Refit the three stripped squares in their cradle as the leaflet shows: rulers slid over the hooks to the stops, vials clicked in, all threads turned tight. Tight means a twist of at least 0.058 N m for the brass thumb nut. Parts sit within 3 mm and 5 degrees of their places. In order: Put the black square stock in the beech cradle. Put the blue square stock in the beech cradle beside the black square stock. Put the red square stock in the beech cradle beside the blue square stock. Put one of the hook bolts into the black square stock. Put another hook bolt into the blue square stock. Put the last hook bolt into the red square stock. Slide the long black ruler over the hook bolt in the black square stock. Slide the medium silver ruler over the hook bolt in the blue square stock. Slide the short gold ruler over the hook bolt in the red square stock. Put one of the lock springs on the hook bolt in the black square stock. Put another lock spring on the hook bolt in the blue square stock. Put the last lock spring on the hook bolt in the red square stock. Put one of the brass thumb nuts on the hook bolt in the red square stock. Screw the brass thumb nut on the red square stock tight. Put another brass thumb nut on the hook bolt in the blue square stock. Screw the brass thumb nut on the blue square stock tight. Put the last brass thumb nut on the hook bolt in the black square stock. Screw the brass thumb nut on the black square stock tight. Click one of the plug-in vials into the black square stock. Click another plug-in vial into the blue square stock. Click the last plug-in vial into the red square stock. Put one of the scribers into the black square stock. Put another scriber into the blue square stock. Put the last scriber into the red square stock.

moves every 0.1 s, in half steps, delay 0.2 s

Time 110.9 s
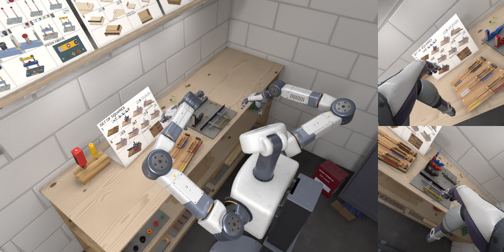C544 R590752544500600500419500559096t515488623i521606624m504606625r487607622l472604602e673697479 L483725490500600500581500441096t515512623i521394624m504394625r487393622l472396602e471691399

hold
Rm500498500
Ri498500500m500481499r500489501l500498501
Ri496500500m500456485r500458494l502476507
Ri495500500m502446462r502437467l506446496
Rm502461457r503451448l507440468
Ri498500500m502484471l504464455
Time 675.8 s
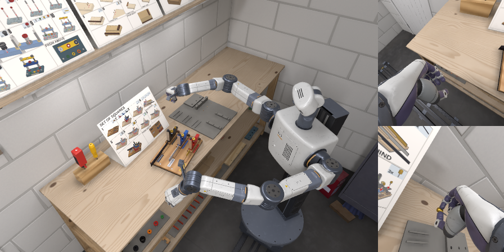C544 R468777595492597521432479571001t518534606i519556608m506544564r490542557l478541552e562747606 L484777421510591541592476531018t515469624i521436625m504437625r488436622l473434610e583740398

R497512387500468498500
R499520400500472500500
R499526429498480500500
R500526455498486500500
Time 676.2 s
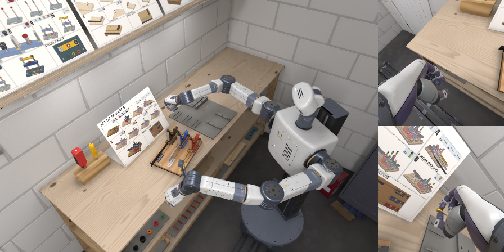C544 R467779572488597520418479554001t518534606i519556608m506544564r490542557l478541552e557747602 L484777421510591541592476531018t515469624i521436625m504437625r488436622l473434610e583740398

R499518482
hold
hold
R500500500
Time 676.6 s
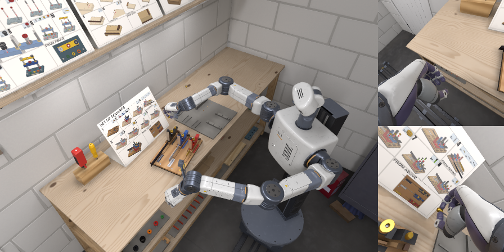C544 R467783564486597518414479547001t518534606i519556608m506544564r490542557l478541552e556748601 L484777421510591541592476531018t515469624i521436625m504437625r488436622l473434610e583740398

hold
Rt499503499l500501500 B497498497
B487493487
B474485473
L506494509 B462476460
B454471452
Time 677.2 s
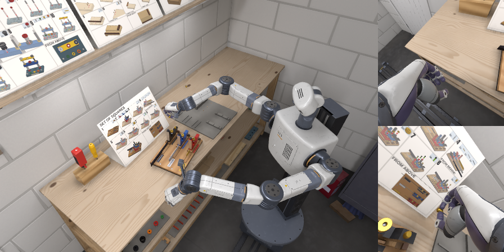C544 R470783570487597519415479549001t517534606i519556608m506544564r490542557l478542552e563748609 L484779426512590541592475529018t515469624i521436625m504437625r488436622l473434610e583740405

B451467448
B456466450
B462469456
B472477466
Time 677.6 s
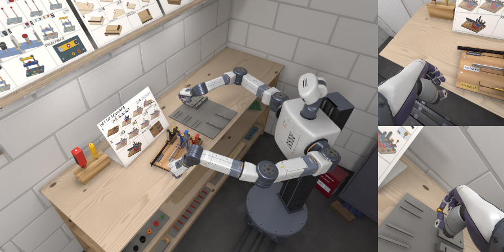C544 R497783615489597520423479561001t517534606i519556608m506544564r490542557l478542552e594748640 L490777472517591538596476515018t515469624i521436625m504437625r488436622l473434610e584740436

B483485479
hold
hold
hold
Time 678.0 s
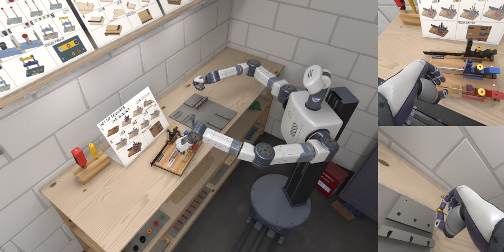C544 R515783642491598520429479567001t517534606i519556608m506544564r490542557l478542552e610748654 L496777499520591536597476507018t515469624i521436625m504437625r488436622l473434610e585740451

hold
hold
hold
hold
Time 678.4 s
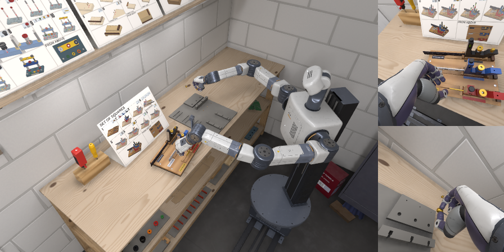C544 R513783639491597521429479567001t517534606i519556608m506544564r490542557l478542552e609748653 L494778496520591537597476507018t515469624i521436625m504437625r488436622l473434610e585740450

hold
hold
hold
R496494481500494500500
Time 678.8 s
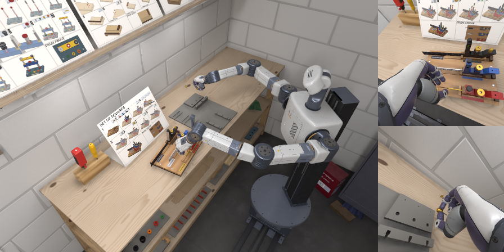C544 R513783640491597521429479567001t517534606i519556608m506544564r490542557l478542552e609748654 L495778497520591537597476507018t515469624i521436625m504437625r488436622l473434610e585740450

R489492459500488500500t500505497i501494497
R481502429500480500500i501493496m500500499r500500499l500500499
R478518412500474500500t500507497i501492496
R476534404500470500500m500501499r500501499
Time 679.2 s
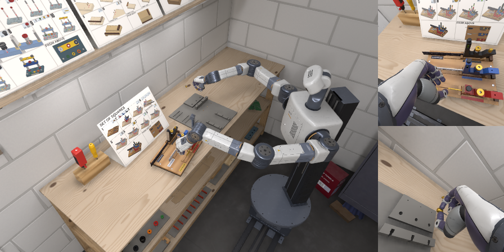C544 R512782635490597520425479563001t517534606i519556608m506544564r490542557l478542552e607748652 L495778497520591537597476507018t515469624i521436625m504437625r488436622l473434610e585740450

R475542406500470500500
R475546408500472500500
R476550410500474500500t501506497e466510475
R479554417500476500500
